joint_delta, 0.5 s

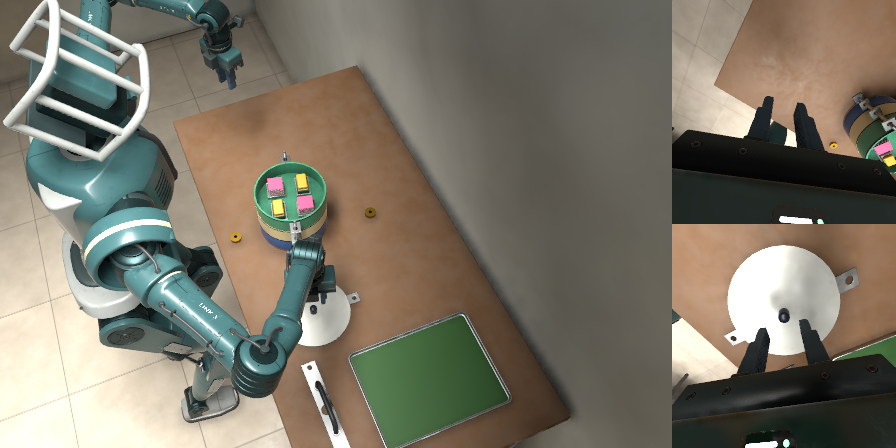R joints 85 66 -109 120 -104 71 -16, 363 -279 77, 0 0 -100, 96 -29 0, 39. L joints 121 75 -119 122 -83 87 -111, 364 326 227, 0 0 -100, 41 -91 0, 28. Torso joints 411. Base. Camera 184 -908 1435, 19 50 -85, 93 -38 -1

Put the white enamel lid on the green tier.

R484493495488488485501495 L500500500500500500500500
